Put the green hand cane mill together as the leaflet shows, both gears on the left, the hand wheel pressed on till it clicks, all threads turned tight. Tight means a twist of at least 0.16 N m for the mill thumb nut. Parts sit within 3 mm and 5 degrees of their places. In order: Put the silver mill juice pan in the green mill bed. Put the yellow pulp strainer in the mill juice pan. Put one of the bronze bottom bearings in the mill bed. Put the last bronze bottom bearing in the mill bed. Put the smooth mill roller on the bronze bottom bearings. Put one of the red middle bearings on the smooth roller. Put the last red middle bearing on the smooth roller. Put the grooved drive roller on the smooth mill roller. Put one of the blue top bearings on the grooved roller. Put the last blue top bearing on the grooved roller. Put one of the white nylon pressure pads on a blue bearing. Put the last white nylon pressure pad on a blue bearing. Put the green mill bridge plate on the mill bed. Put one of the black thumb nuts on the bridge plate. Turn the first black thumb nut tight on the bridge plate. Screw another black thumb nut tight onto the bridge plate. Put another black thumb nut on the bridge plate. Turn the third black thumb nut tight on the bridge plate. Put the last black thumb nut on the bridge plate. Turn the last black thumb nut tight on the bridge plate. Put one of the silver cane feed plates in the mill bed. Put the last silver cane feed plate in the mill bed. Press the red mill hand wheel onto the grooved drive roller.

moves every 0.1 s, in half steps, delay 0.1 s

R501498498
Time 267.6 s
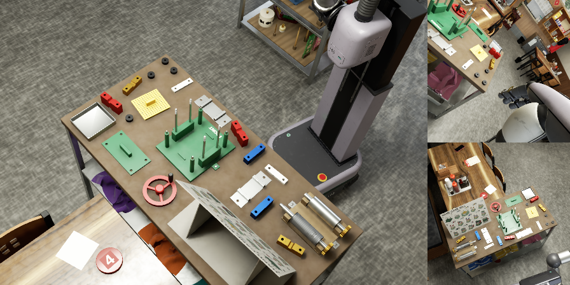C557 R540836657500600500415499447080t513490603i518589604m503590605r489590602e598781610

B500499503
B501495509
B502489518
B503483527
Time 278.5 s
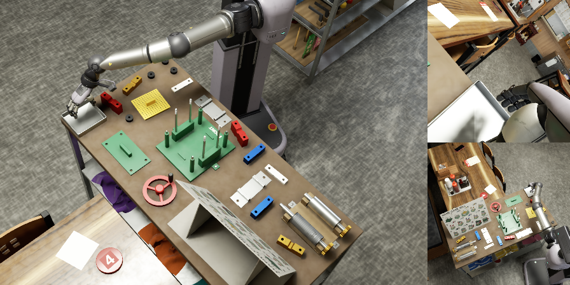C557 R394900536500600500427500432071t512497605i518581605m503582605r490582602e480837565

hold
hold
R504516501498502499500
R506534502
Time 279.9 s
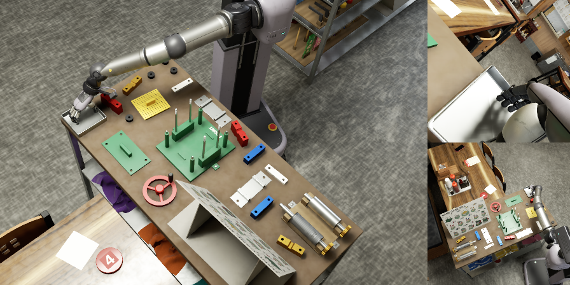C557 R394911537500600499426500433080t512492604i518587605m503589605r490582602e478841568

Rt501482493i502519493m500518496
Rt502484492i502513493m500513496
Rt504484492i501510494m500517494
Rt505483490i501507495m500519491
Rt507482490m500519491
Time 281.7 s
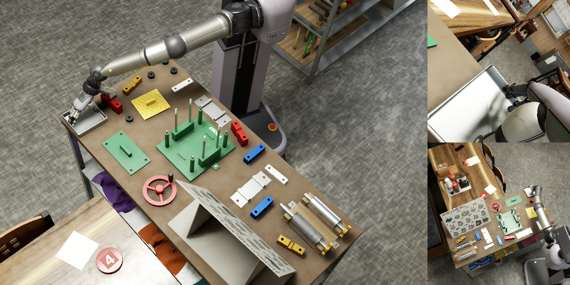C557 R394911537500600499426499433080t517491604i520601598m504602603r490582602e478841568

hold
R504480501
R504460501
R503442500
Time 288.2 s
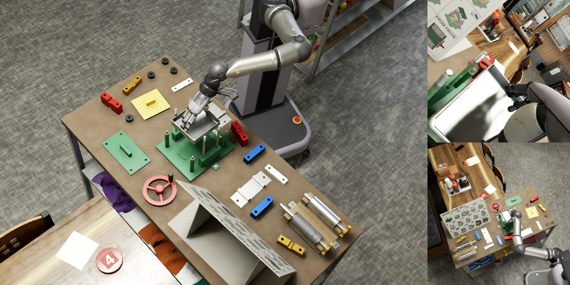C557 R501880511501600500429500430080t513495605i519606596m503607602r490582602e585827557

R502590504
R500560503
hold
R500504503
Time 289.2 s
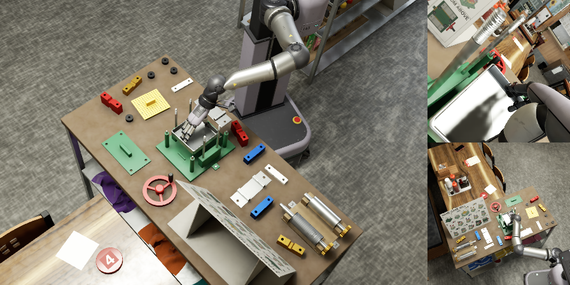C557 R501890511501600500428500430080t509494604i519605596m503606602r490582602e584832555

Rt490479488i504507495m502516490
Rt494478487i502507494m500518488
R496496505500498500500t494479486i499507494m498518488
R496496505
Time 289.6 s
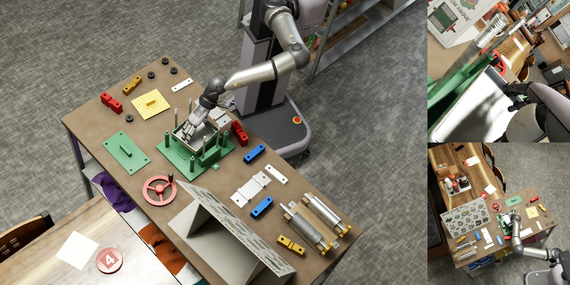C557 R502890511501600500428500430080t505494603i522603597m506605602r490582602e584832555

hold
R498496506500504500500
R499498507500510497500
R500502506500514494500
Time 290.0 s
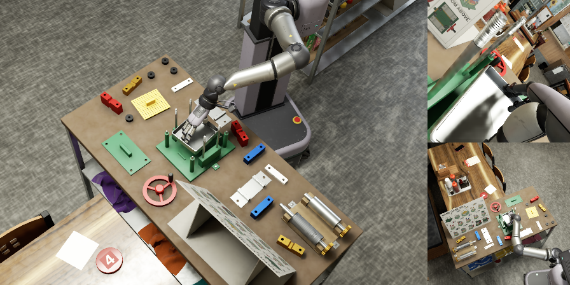C557 R501890511502600500427501432080t503493602i521603598m504605602r490582602e584832555

R502504504500516494500
R502502504498514496500
R500500506500510497500
hold
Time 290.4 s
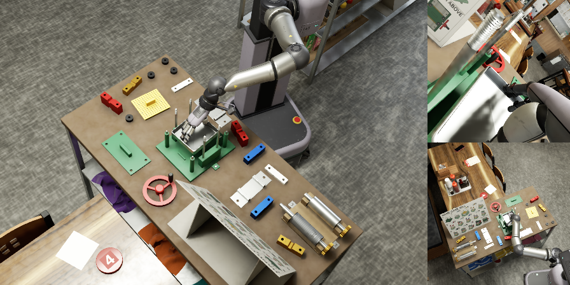C557 R502891511505600499422503438080t500494602i520603598m504605602r490582602e584833555

hold
R500496503
hold
hold
R506498500498502506500
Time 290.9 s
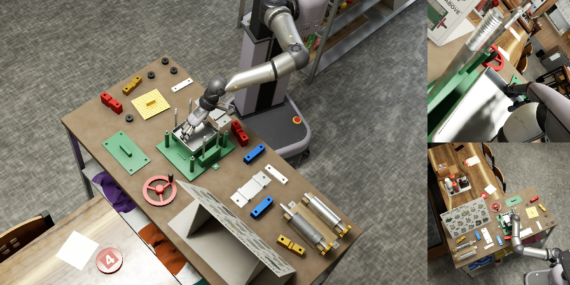C557 R502891511505600499421504439080t500494602i520603598m504605602r490582602e584833555

R510500498495504509500
R511498499495504509500
R508498499
hold
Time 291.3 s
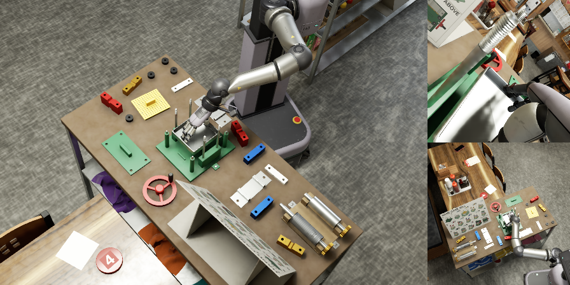C557 R503892511501600497420499441080t498494601i520603598m503605602r490582602e587834556

hold
hold
R503496500
R505500497
R505502497499502502500
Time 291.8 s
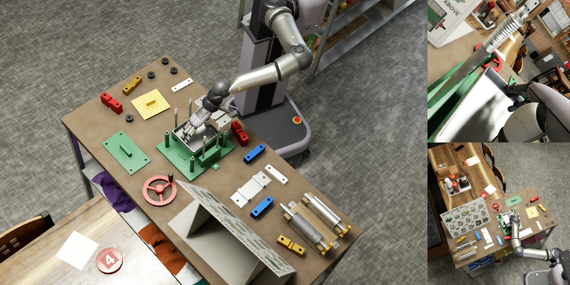C557 R503892510501600497420499441080t498494601i520603598m503605602r490582602e588835556

R503506500
R502506501
R500510503
R500534503
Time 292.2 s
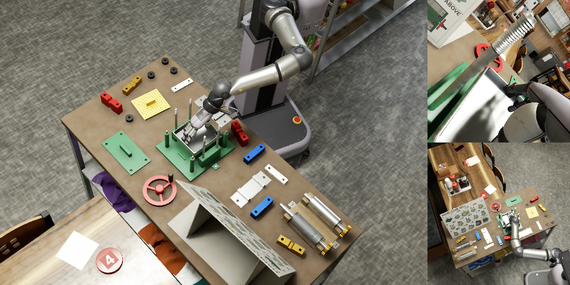C557 R503893510500600497419498441080t498494601i520603598m503605602r490582602e588836556

R502558504
R502564504
R500552503
R502534504t513482496m500507497
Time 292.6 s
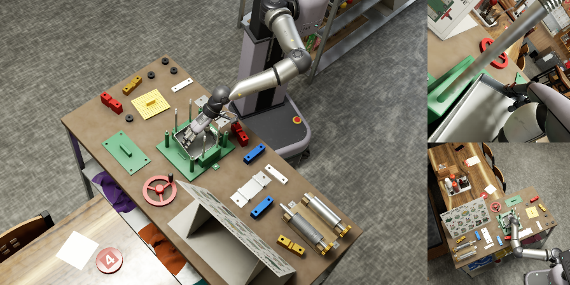C557 R503901509499600496419496441080t498495601i520604597m503606601r490583602e587840555

Rt517479494i500507494m501508496
Rt517480494m501508496
Rt518483493m500510495
Rt511482492i498507495m500511494
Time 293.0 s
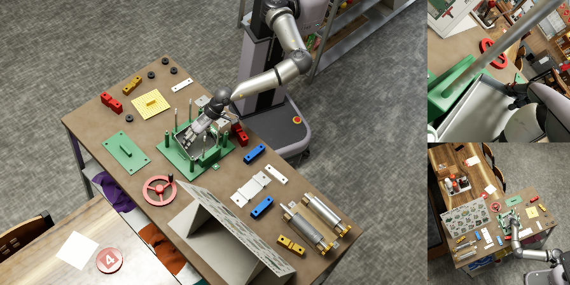C557 R503902510496600495419493441080t512494604i521605596m504607601r491584601e588841555

R500524500t500479491m499513492
R500508500502500494500
R502494501501500498500
R503490497500500497500t492480490i502506495m501505497
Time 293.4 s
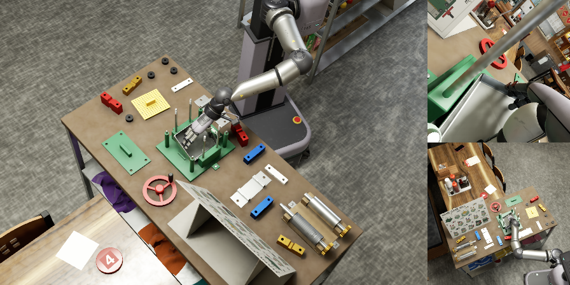C557 R504902510495600495419493441080t516493604i519606595m503608601r491585601e589841556

R504490495497500495500t491479488i504510492m502508494
R504494498491500489500t494479488i505513490m503511492
R503500503486500486500t495481487m502513490
R502500504488498487500t495483489i499499502m503518489
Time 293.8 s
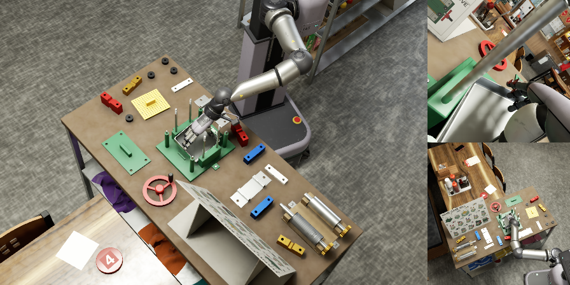C557 R504901509498600491419493442080t511488602i523615587m503604602r490582602e588839556

Rt495484490i497495505m504518489
hold
R502500501
hold
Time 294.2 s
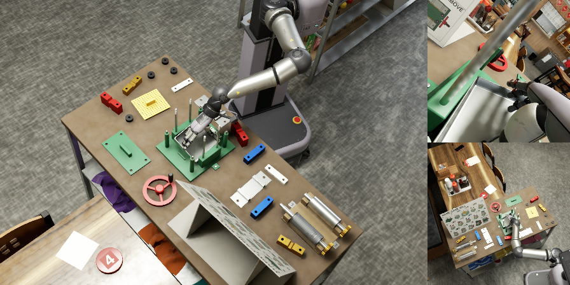C557 R504901509502599487418494442080t511489602i521611591m503605602r490582602e587838555

R500500500500498500500
R497500500492502501500
R496502499482506500500
R494508500477506493500e498518499
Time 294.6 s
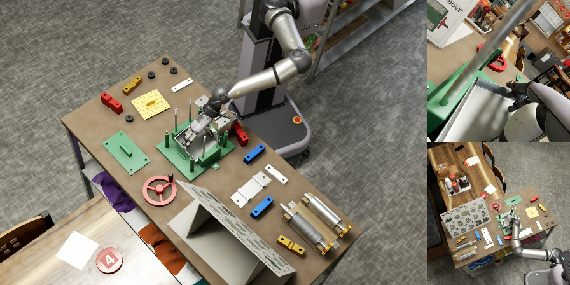C557 R504902508502598482417491445080t509489602i520611592m504605602r490582602e588839555

R495512503478504486500t492490495i500499501m499508497
R496514505485502484500t489489494m498511495
R497516503492500488500t486491492m497514492
R497512503498500493500t486494492m497518488
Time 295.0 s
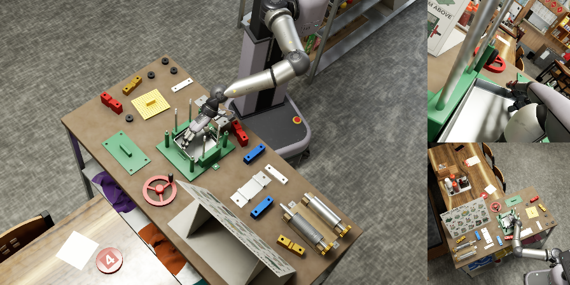C557 R503904508509595472415492448080t503489602i520610592m503605603r490582602e585841555

Rt487493492
Rt494491494m500518488
hold
hold
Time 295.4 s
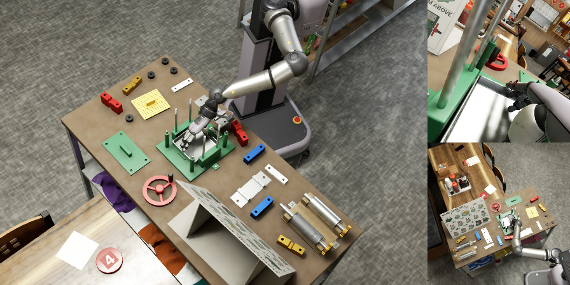C557 R503905508510595471415493448080t498494601i520610593m502608601r490582602e585841555

R500496506498502499500
R503496505494506498500
R503500505
R502502504497504497500
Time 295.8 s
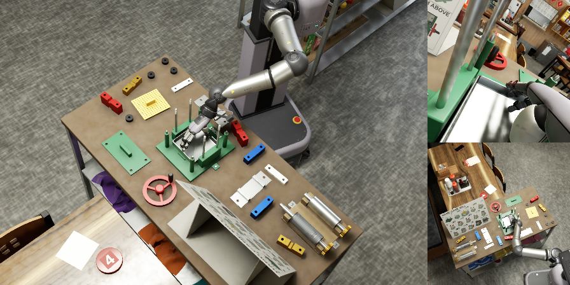C557 R504906508511595469413493450080t497494601i520610593m502608601r490582602e585841555

hold
hold
hold
hold
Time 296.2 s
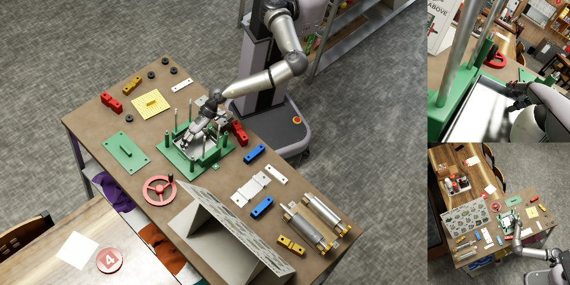C557 R504906508511594469413494451080t496494601i520610593m501608601r490582602e585841555

R504496501
R506496500
hold
hold
R503498500
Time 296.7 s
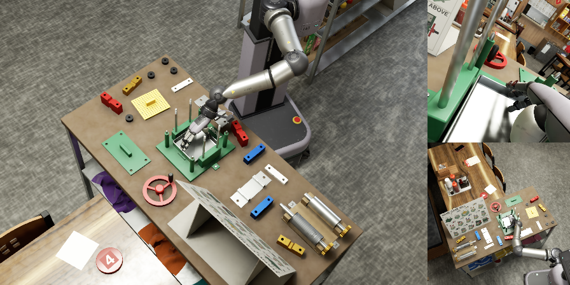C557 R504906508511594469413494451080t496494600i520610593m501608601r490582602e585840555

hold
hold
hold
Rt502498501i499495504m502493502
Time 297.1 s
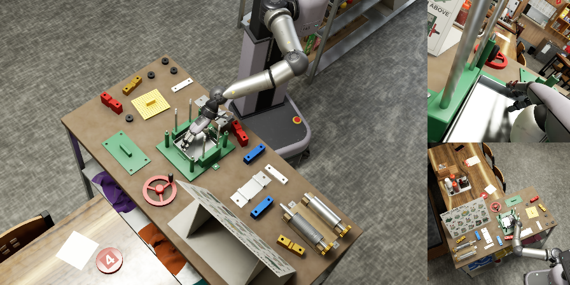C557 R504906508511594469413494451080t496494601i520610593m501608601r490582602e585841555

Rt506505502i498488508m502487504
Rt508505502i498483509m502488504
Rt513504502i498483508
Ri499486505
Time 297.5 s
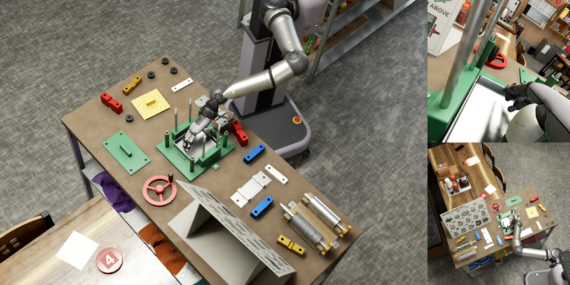C557 R504906508511594469413494451080t507498603i518591603m503596605r490582602e585840555

Rt504500501
Rt499500500
Ri500499501
Rt498500500
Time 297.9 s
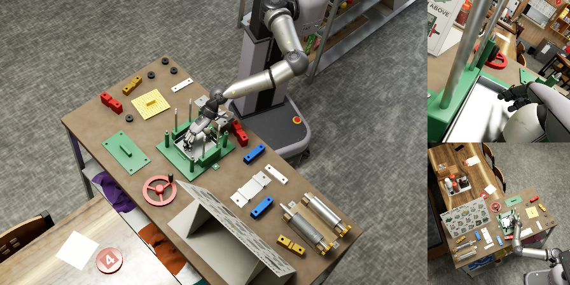C557 R504906508511594469413494451079t508498604i518585605m503596605r490582602e585840555

hold
hold
R502464501t505509501i500492500m500486500r500492500
R502426501t505513501i500489500m500482500r500488500e506454505
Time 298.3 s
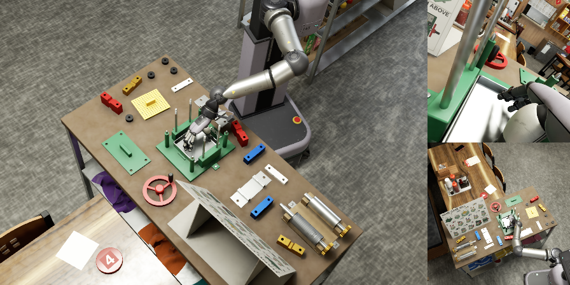C557 R504905508511594469413494451075t508500604i518583606m503592605r490580602e585840555

R502394501i500490500r500488500e508436509
R502382504500498500500t502502500i500490500m500488500r500495500e510430513
R505384507501496498500t501501500i500496500m500488500r500497500e507428516
R509394511503490500500t500501500i500497500m500495500e509436518
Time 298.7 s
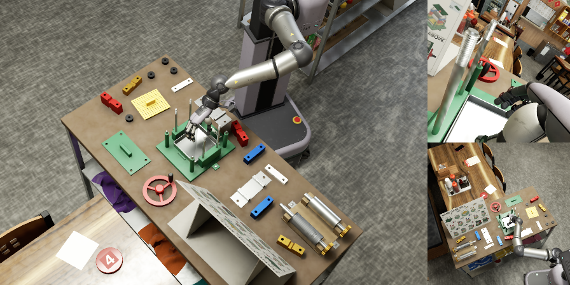C557 R504886508511594469414494450050t512509605i518570606m503573605r490570602e587828557

R526424522508480499500i500498500m500495500e511452518
R543456536511468499500t500504500i500497500m500499500e520464517
R551482548513462500500t502519497i500488498m500494499
R553494555514458502500t501506500i500497500m500498500
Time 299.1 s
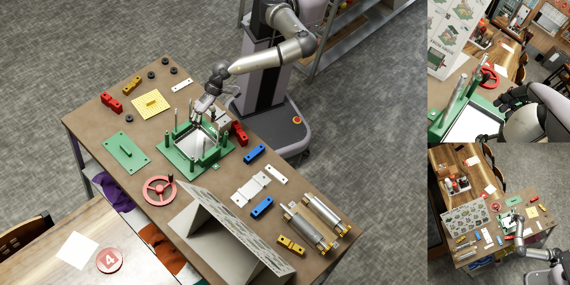C557 R511876513516596477423497437039t513515604i518565605m503568605r490568602e590820560

R549502560514458502500t500496500i500502500
R543504563514458502500
R532506567513460503500m500501500
R526508572515460504500
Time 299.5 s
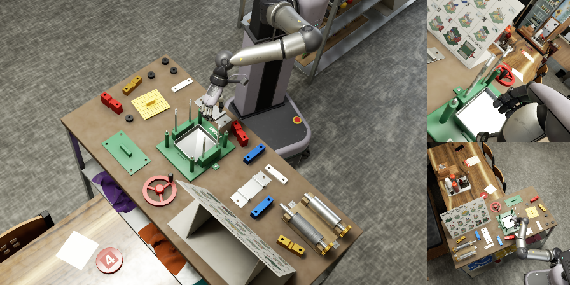C557 R518877525518598489441502419042t513512604i518567605m503567605r490568602e593817562

R516510574513460506500
R506510576513458506500e483496496
R498510577512458508500e474500491
R492510574512458508500
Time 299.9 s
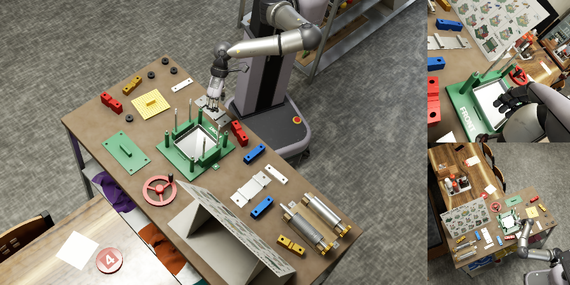C557 R520879538515599501463507407043t513511604i518567605m503568605r490568602e590816562

R487508573512460508500
R487510573511460509500
R489508572511462509500
R494506566508466509500
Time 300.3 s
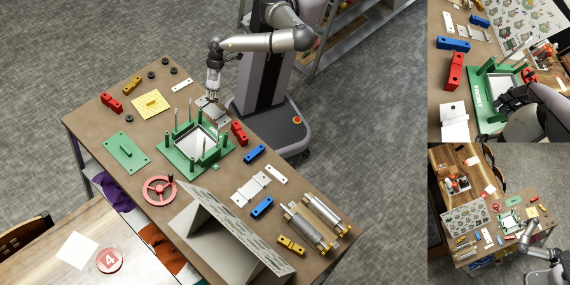C557 R517881551508599511486512402043t513511604i518567605m503568605r490568602e584815560

R496502544506476505500
hold
R502500507502496501500
R502500501
